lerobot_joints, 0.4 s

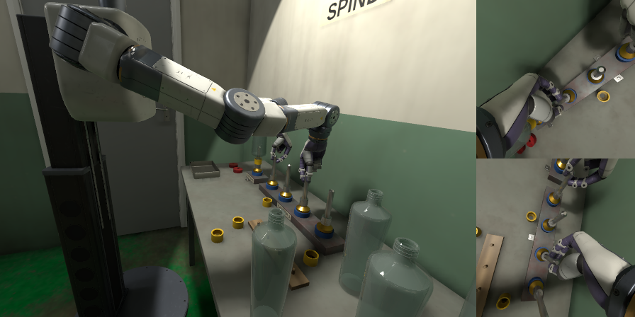R joints 64 9 -56 47 60 -85 -50, 652 -108 888, -9 -42 -90, 17 88 -43, 12, tips 16 35 124, 24 61 125, 6 62 126, -10 42 56, -22 42 51. L joints 66 24 -73 73 58 -83 52, 609 118 889, -44 -4 -90, -89 -10 44, 12, tips 16 -33 124, 24 -59 125, 6 -61 125, -10 -42 56, -22 -41 51. Torso joints 749. Base. Camera 304 -748 1166, 15 94 -30, 99 -15 4
{"right_j1.pos": 64.0, "right_j2.pos": 9.3, "right_j3.pos": -55.6, "right_j4.pos": 47.2, "right_j5.pos": 60.4, "right_j6.pos": -84.9, "right_j7.pos": -49.9, "right_grip.pos": 12, "right_thumb_x.pos": 15.6, "right_thumb_y.pos": 34.7, "right_thumb_z.pos": 124.3, "right_index_x.pos": 23.8, "right_index_y.pos": 60.5, "right_index_z.pos": 124.8, "right_middle_x.pos": 5.5, "right_middle_y.pos": 62.4, "right_middle_z.pos": 125.7, "right_ring_x.pos": -10.2, "right_ring_y.pos": 41.9, "right_ring_z.pos": 55.8, "right_little_x.pos": -21.7, "right_little_y.pos": 41.6, "right_little_z.pos": 51.0, "left_j1.pos": 65.6, "left_j2.pos": 24.0, "left_j3.pos": -73.2, "left_j4.pos": 72.8, "left_j5.pos": 58.0, "left_j6.pos": -82.7, "left_j7.pos": 52.4, "left_grip.pos": 12, "left_thumb_x.pos": 16.5, "left_thumb_y.pos": -33.5, "left_thumb_z.pos": 123.5, "left_index_x.pos": 23.6, "left_index_y.pos": -58.7, "left_index_z.pos": 125.1, "left_middle_x.pos": 5.6, "left_middle_y.pos": -61.4, "left_middle_z.pos": 125.3, "left_ring_x.pos": -9.7, "left_ring_y.pos": -41.7, "left_ring_z.pos": 56.1, "left_little_x.pos": -21.7, "left_little_y.pos": -41.4, "left_little_z.pos": 50.8, "t1.pos": 748.6, "forward.pos": 0.0, "left.pos": 0.0, "turn_left.pos": 0.0}

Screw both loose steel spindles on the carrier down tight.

{"right_j1.pos": 60.3, "right_j2.pos": 11.5, "right_j3.pos": -52.2, "right_j4.pos": 54.5, "right_j5.pos": 46.5, "right_j6.pos": -84.3, "right_j7.pos": 11.3, "right_grip.pos": 0, "right_thumb_x.pos": 16.5, "right_thumb_y.pos": 51.3, "right_thumb_z.pos": 118.4, "right_index_x.pos": 22.4, "right_index_y.pos": 54.0, "right_index_z.pos": 122.8, "right_middle_x.pos": 5.5, "right_middle_y.pos": 52.5, "right_middle_z.pos": 121.6, "right_ring_x.pos": -9.9, "right_ring_y.pos": 41.8, "right_ring_z.pos": 56.4, "right_little_x.pos": -21.2, "right_little_y.pos": 41.3, "right_little_z.pos": 51.4, "left_j1.pos": 68.2, "left_j2.pos": 22.8, "left_j3.pos": -76.3, "left_j4.pos": 68.1, "left_j5.pos": 71.0, "left_j6.pos": -75.9, "left_j7.pos": -8.7, "left_grip.pos": 0, "left_thumb_x.pos": 13.5, "left_thumb_y.pos": -41.5, "left_thumb_z.pos": 121.5, "left_index_x.pos": 22.6, "left_index_y.pos": -53.6, "left_index_z.pos": 124.1, "left_middle_x.pos": 5.6, "left_middle_y.pos": -55.4, "left_middle_z.pos": 123.3, "left_ring_x.pos": -10.2, "left_ring_y.pos": -42.7, "left_ring_z.pos": 55.6, "left_little_x.pos": -21.4, "left_little_y.pos": -41.4, "left_little_z.pos": 50.6, "t1.pos": 749.7, "forward.pos": 0.0, "left.pos": 0.0, "turn_left.pos": 0.0}
